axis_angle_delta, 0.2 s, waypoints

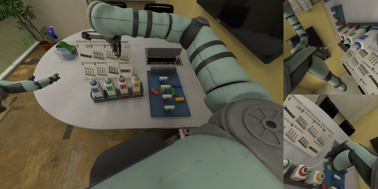R 539 -99 358, 1 1 -100, 87 -50 0, 5, tips 13 28 104, 20 47 106, 5 44 104. L 516 225 341, 87 -35 -34, 37 93 0, 81, tips 13 10 103, 18 -89 104, 3 -90 105. Base. Head -24 53. Camera 103 -29 650, 49 -25 -84, -40 -92 4

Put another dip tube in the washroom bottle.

right position: 0.0 0.0 -4.1; rotation: 0.89 0.41 0.19 0.1; gripper: 0.0; thumb: 0.2 0.5 -0.1; index: -0.2 -0.6 -0.2; middle: 0.0 0.0 0.0
left position: 0.0 0.0 0.0; rotation: 0.17 -0.98 -0.01 0.1; thumb: 0.0 0.0 0.0
base: 0.0 0.0 0.0
